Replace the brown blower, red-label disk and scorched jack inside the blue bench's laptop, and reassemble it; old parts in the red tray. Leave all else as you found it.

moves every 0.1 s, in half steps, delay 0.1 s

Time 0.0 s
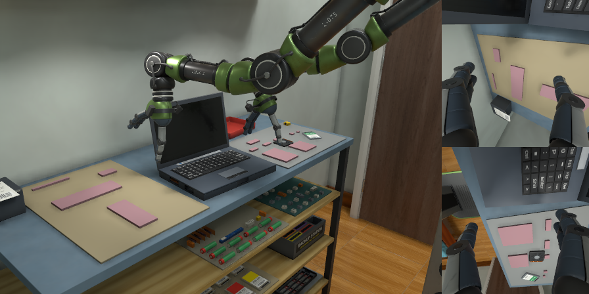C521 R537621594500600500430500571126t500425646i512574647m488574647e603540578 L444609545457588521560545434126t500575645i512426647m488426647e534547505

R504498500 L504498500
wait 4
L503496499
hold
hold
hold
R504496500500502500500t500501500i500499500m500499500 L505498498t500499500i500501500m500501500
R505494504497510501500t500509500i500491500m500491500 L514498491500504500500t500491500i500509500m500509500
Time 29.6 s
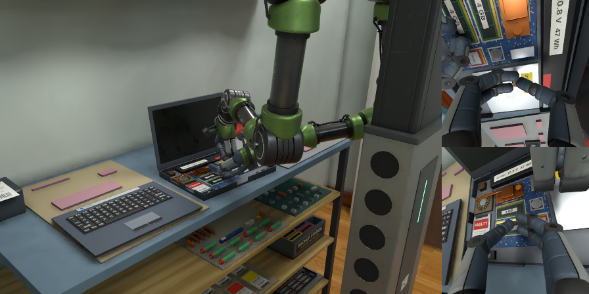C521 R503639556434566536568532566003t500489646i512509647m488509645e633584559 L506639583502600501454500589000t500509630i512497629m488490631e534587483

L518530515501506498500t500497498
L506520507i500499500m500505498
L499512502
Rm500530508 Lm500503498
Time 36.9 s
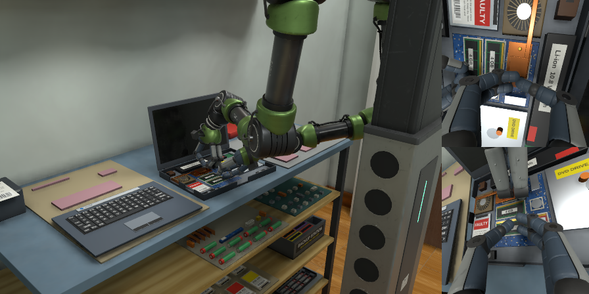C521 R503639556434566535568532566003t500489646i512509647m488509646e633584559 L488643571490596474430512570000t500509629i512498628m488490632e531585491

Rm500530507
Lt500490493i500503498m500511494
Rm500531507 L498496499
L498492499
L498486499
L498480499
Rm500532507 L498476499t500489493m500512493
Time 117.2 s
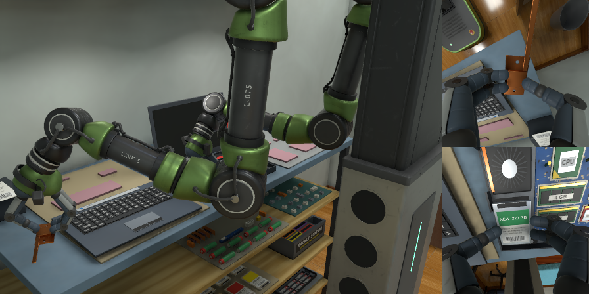C521 R484640541500600499573500569042t500471629i512529631m488529631e574586515 L411620435500600500405500470019t500518629i512483631m488483631e510587427

hold
R500500500
hold
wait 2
R503504499496500500500
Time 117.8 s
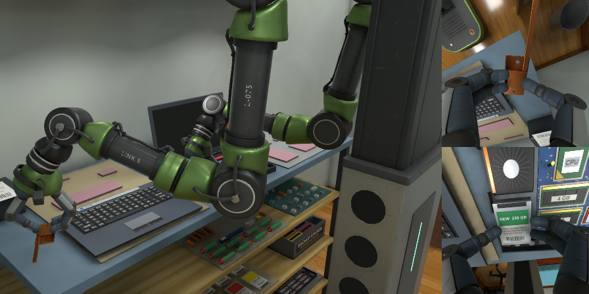C521 R483641541500600499572501569042t500471629i512529631m488529631e574586515 L411620435500600500405500470019t500518629i512483631m488483631e510587427

R505510498491500501500
R505514498489500500500
R504516500489500500500
R502512501493500502500
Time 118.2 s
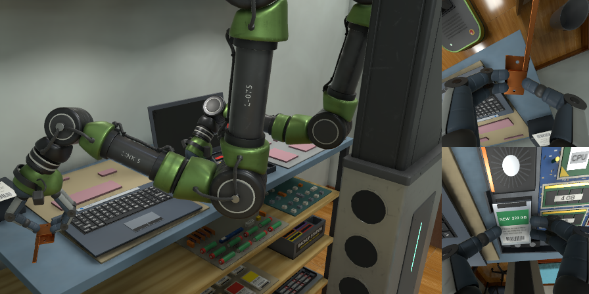C521 R484643540499600495572504569042t500471629i512529631m488529631e574586515 L411620435500600500405500470019t500518629i512483631m488483631e510587427

R502510501
R502506501
R504502501
R503500503
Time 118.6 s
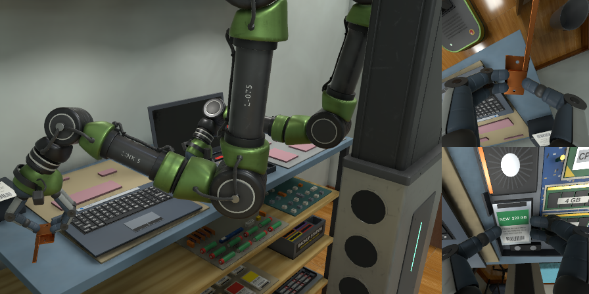C521 R484645540499600492572506569042t500471629i512529631m488529631e573586516 L411620435500600500405500470019t500518629i512483631m488483631e510587427

R502500505
R502502505504500500500
R503502503507500498500
R503502499511500498500
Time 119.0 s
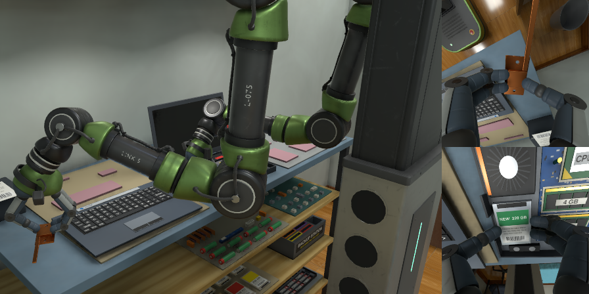C521 R484645541499600494572505569042t500471629i512529631m488529631e573586516 L411620435500600500405500470019t500518629i512483631m488483631e510587427

R501502496510500497500
R501502496507500498500
hold
hold
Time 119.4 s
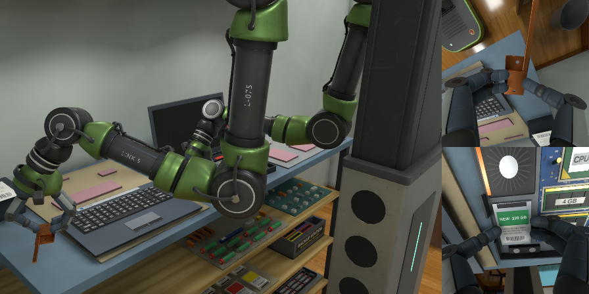C521 R484645541500600499572501569042t500471629i512529631m488529631e574586515 L411620435500600500405500470019t500518629i512483631m488483631e510587427

hold
Rt500504499i500496499m500496499
Rt500499500i500499500m500499500
Rt500498500i500502500m500502500
Rt500497501i500503501m500503501
Rt500496503i500505503m500505503
Rt500496504i500504503
Rt500497503
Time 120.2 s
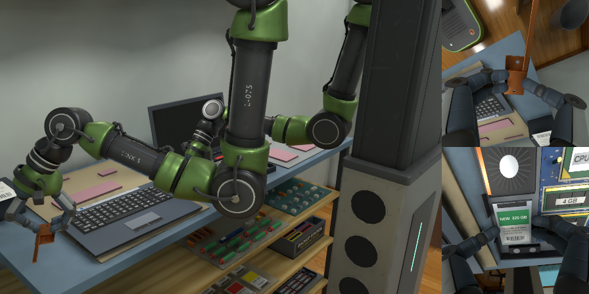C521 R484645541500600499572501569049t500467630i512533633m488533633e574586515 L411620435500600500405500470019t500518629i512483631m488483631e510587427

Rt500498502
Rt500497502
R502500501
R502498501
R502496501t500497501
R502492501t500497501
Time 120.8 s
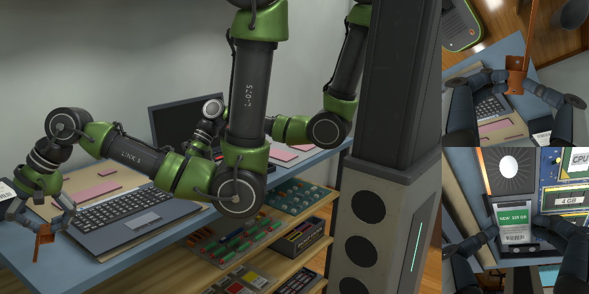C521 R484645541500600499572501569051t500466633i512534634m488534634e574586515 L411620435500600500405500470019t500518629i512483631m488483631e510587427

R503484499
R503466499t500491510i500509511m500509511
R503444499t500492511
R502440501i500506508m500506508
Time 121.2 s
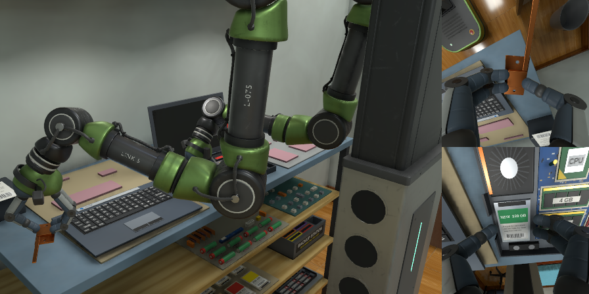C521 R484643541500600499572501569059t500461636i512537637m488537637e574586515 L411620435500600500405500470019t500518629i512483631m488483631e510587427

R502456501
hold
hold
hold
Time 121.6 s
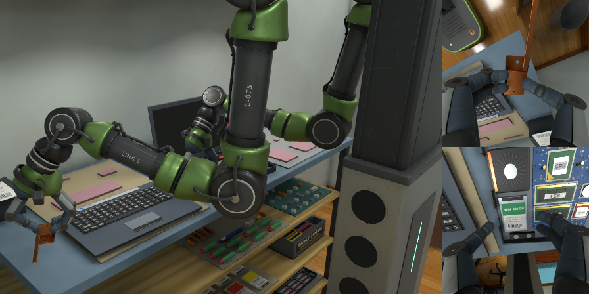C521 R484635541500600499572501569071t500456644i512543645m488543645e574586515 L411620435500600500405500470019t500518629i512483631m488483631e510587427

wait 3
Rt500496502i500504502m500505502
Rt500485503i500514503m500515503
Rt500477502i500523502m500522502
Rt500478500i500521500m500521500
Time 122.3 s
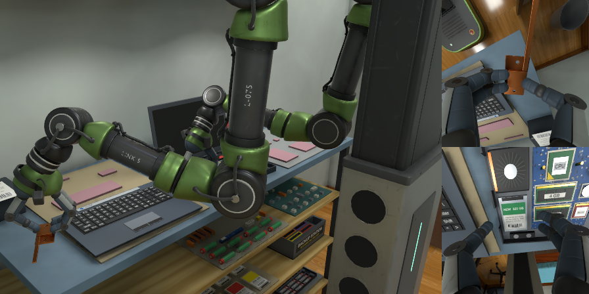C521 R484635541500600499572501569076t500453646i512546646m488546646e573586515 L411620435500600500405500470019t500518629i512483631m488483631e510587427

Rt500484498i500517498m500517498
Ri500509499m500510499
Rt500496499
Rm500501500
